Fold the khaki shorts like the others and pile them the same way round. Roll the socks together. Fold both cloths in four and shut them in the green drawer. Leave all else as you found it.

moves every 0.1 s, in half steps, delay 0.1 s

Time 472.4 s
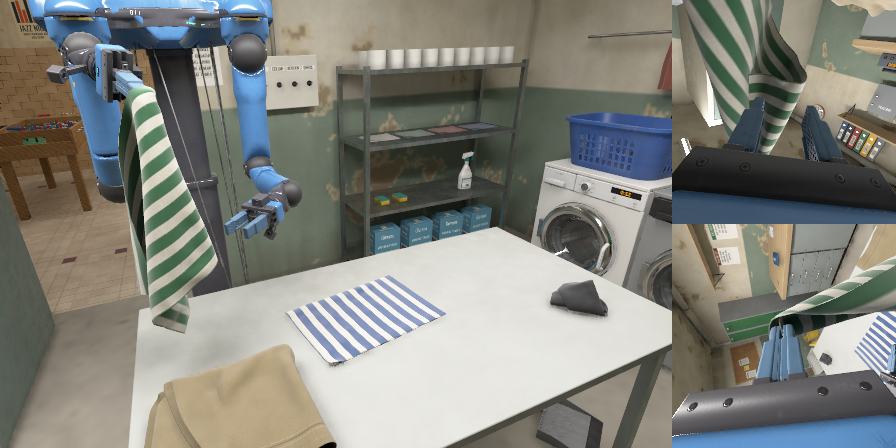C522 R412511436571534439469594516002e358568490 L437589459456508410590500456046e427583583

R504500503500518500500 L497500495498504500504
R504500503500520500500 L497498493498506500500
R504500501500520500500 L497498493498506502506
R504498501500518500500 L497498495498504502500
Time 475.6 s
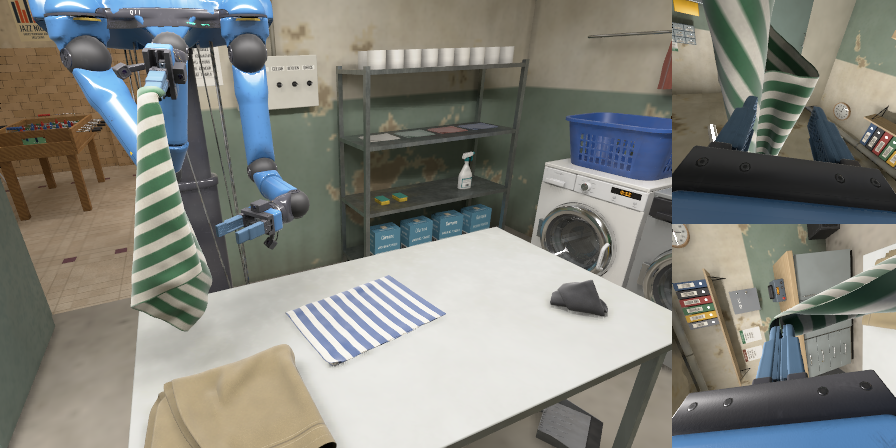C522 R415511436517534407485594532002e379565506 L434589453441501419581500441061e433584572

hold
hold
hold
hold
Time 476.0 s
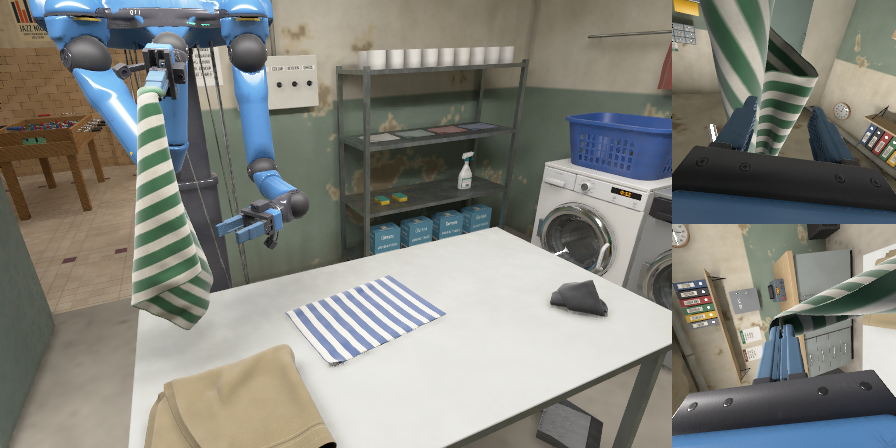C522 R415511437517534407485594532002e379565506 L434589453441501419581500441061e433584572

hold
hold
hold
hold
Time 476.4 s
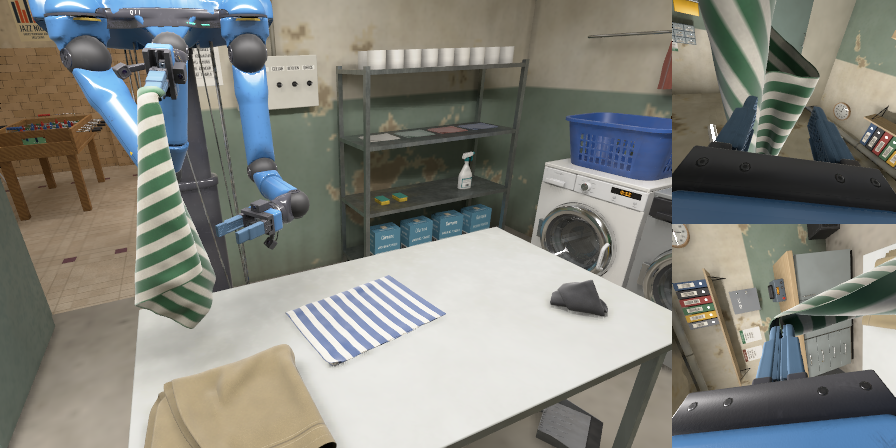C522 R415511436517534407485594532002e379565506 L434589453441501419581500441061e433584572

hold
hold
hold
hold
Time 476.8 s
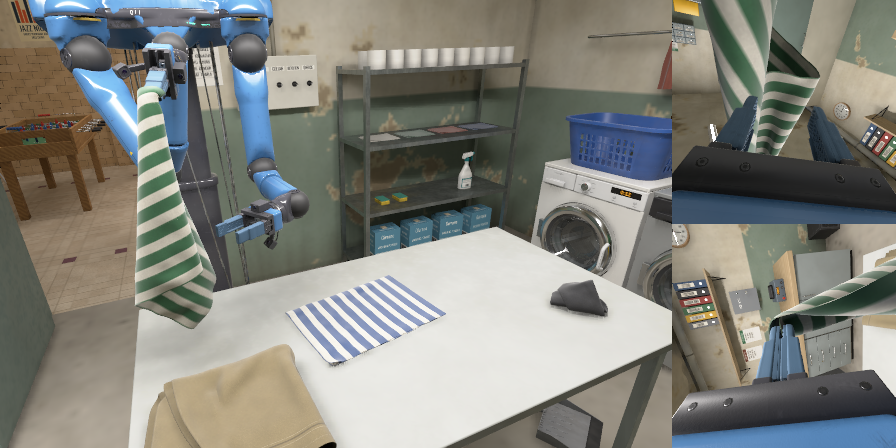C522 R415511436517534407485594532002e379565506 L434589453441501419581500441061e433584572

hold
hold
hold
hold
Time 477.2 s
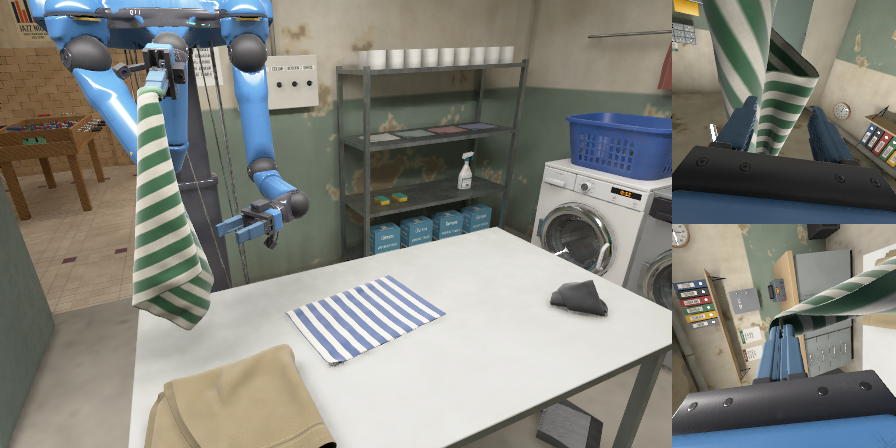C522 R415511436517534407485594532002e379565506 L434589453441501419581500441061e433584572

hold
hold
hold
hold
L497500491498500500493
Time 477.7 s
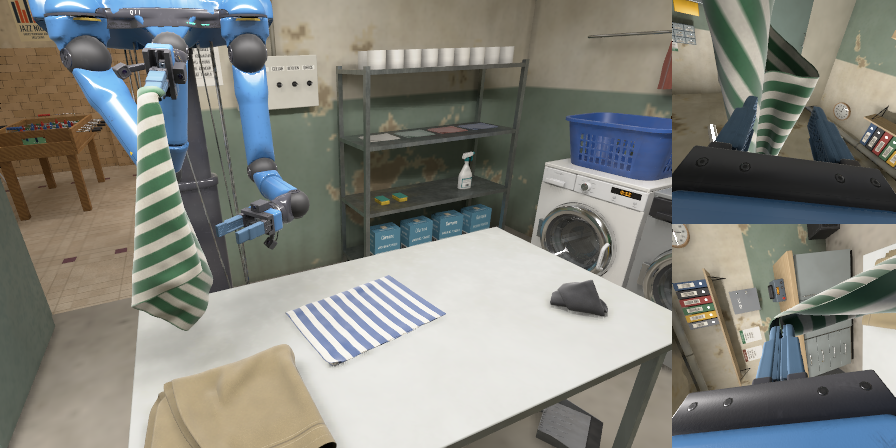C522 R415511436517534407485594532002e379565506 L434589453441501419581500441061e433584572

L495500481498500500487
L493500472
L493498468502500500485
L491498468
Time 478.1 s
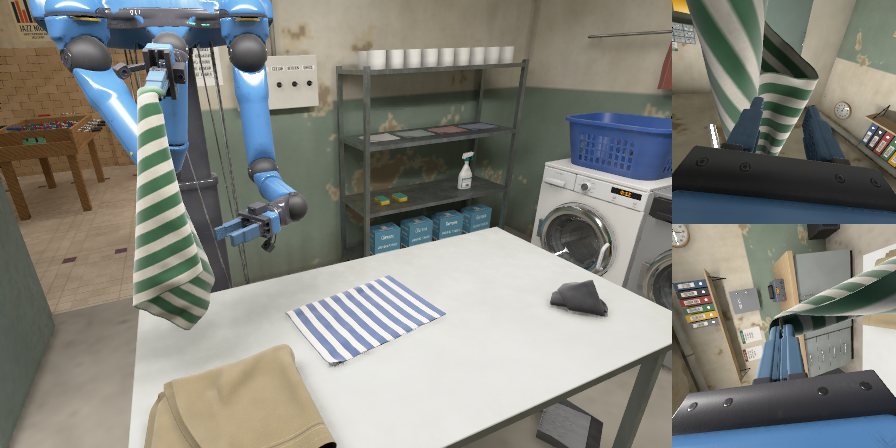C522 R415511437517534407485594532002e379565506 L433589448441500419581500441042e434583569

L489500472500500500496
L488500476
L483500479
L480498478
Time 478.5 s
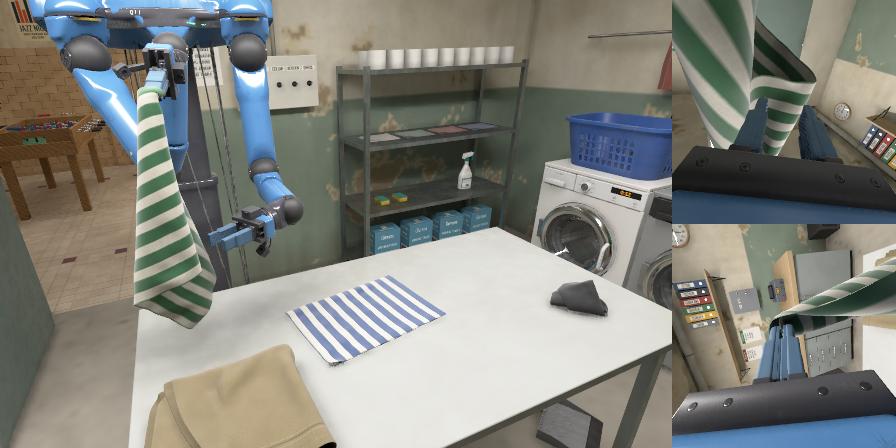C522 R415511436517534407485594532002e379565506 L430589442441500419581500441038e435583564

L480498478500500500496
L477500480
L477500482
L476500488
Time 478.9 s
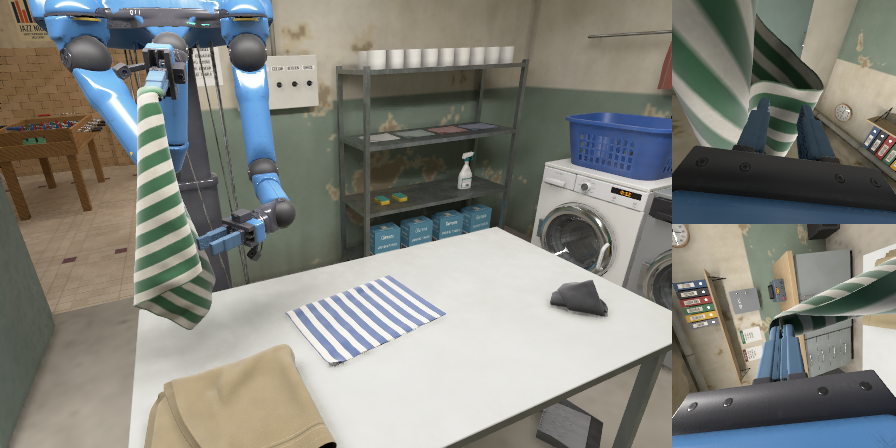C522 R415511436517534407485594532002e379565506 L425589437441500419581500441034e435582561

L477500494
L473498503
L472498511500500500506
L473500515
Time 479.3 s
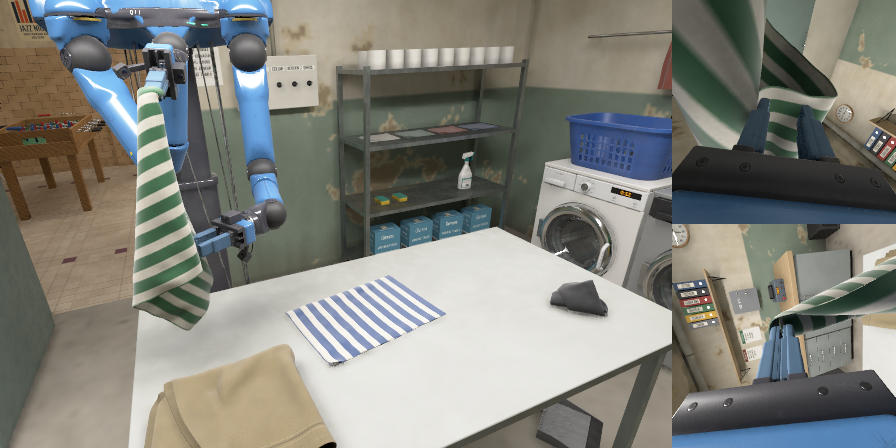C522 R415511436517534407485594532002e379565506 L420589436441500419581500441034e434582561

L474500518500500500512
L474500520
L481498517
L490498510
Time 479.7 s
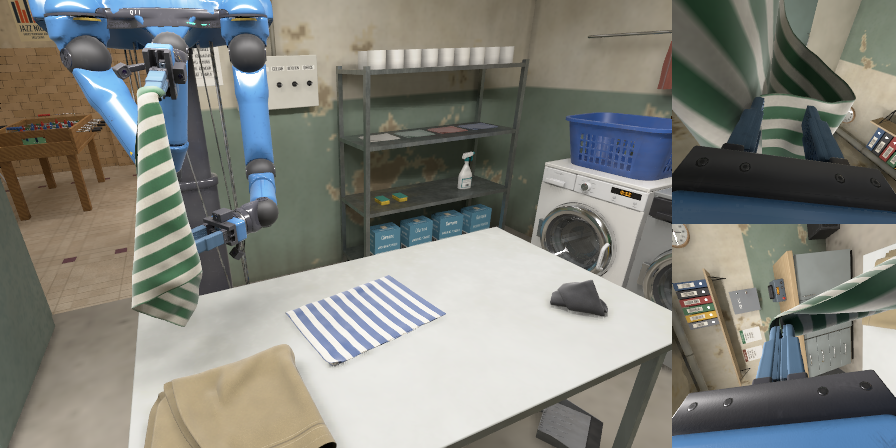C522 R415511437517534407485594532002e379565506 L414589440441500419581500441046e433583565

hold
L498500500
hold
hold
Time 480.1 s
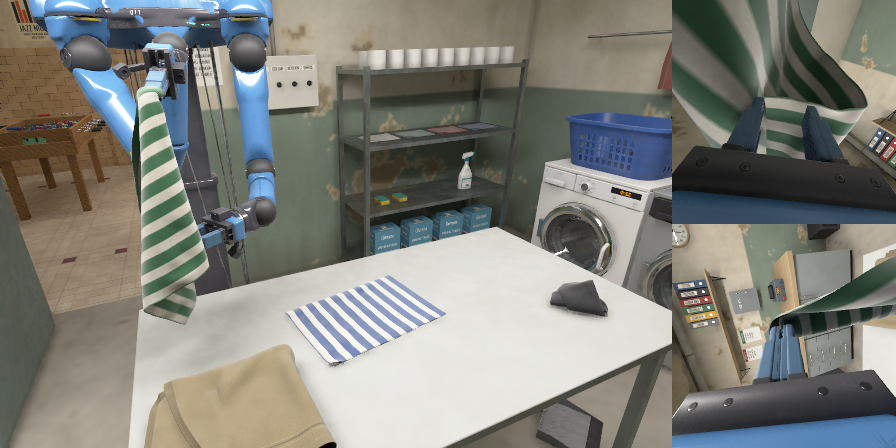C522 R415511437517534407485594532002e379565506 L413589441441500419581500441046e432583567

hold
hold
hold
hold
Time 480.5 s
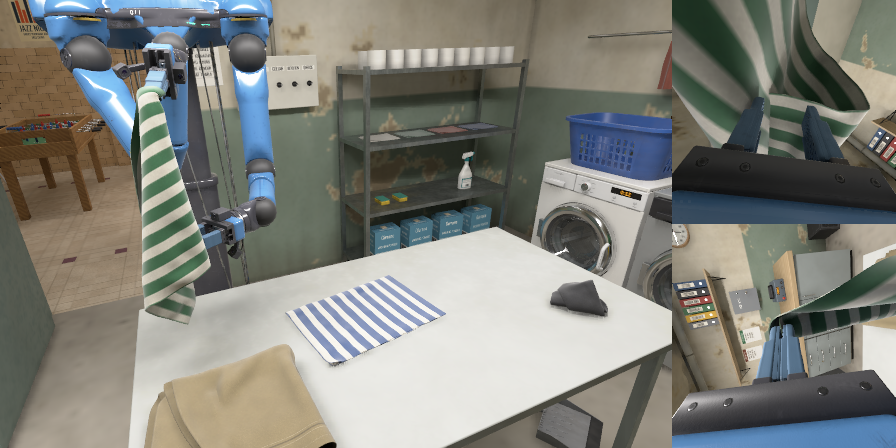C522 R415511437517534407485594532002e379565506 L413589441441500419581500441046e432583567

hold
hold
hold
hold
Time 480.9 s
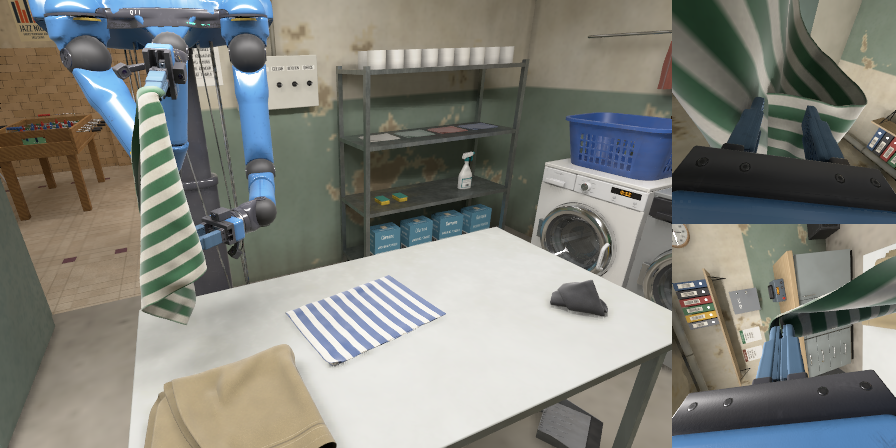C522 R415511436517534407485594532002e379565506 L413589441441500419581500441046e432583567

hold
hold
hold
hold
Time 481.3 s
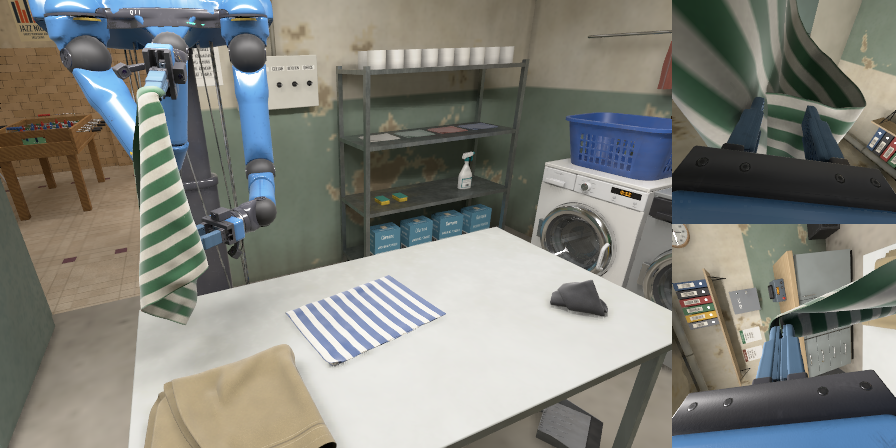C522 R415511437517534407485594532002e379565506 L413589441441500419581500441046e432583567

hold
hold
hold
hold
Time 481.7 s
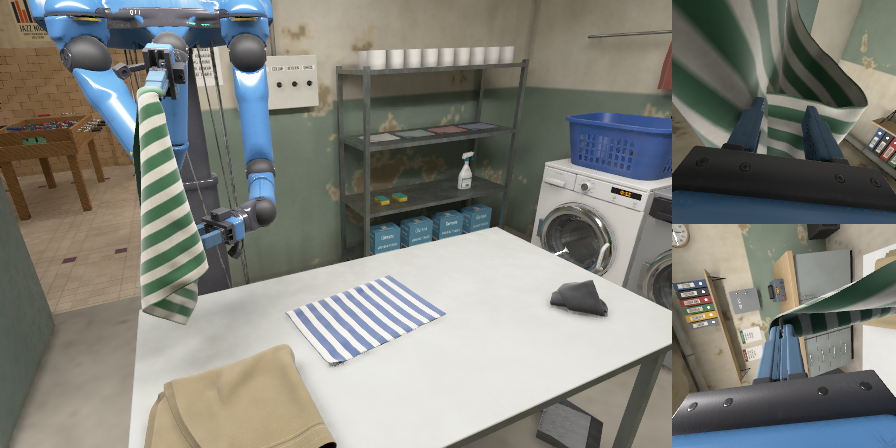C522 R415511436517534407485594532002e379565506 L413589441441500419581500441046e432583567

hold
hold
hold
hold
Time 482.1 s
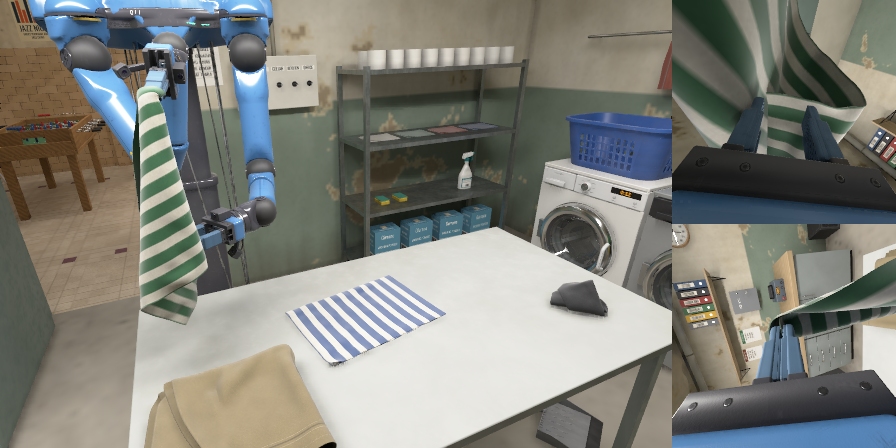C522 R415511436517534407485594532002e379565506 L413589441441500419581500441046e432583567

hold
hold
hold
hold
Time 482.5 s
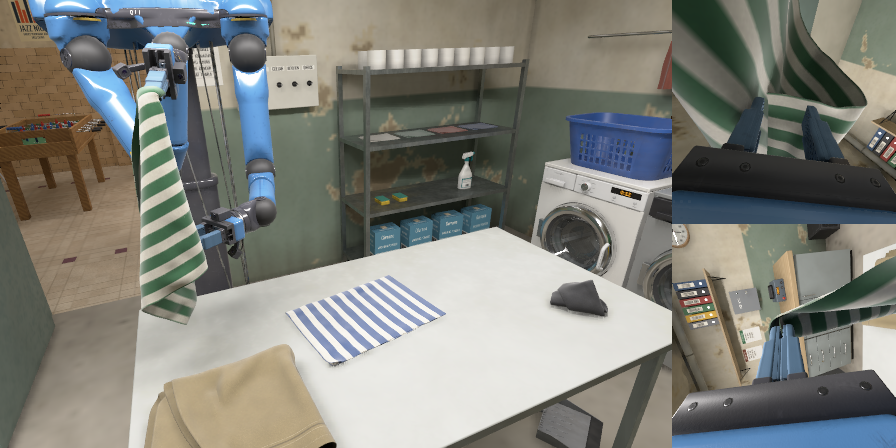C522 R415511436517534407485594532002e379565506 L413589441441500419581500441046e432583567

hold
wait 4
R500500500500506500500 L500500500500496500509
R500500500500512500500 L502498500500492500517
R502498500500512500500 L502498502500490500500
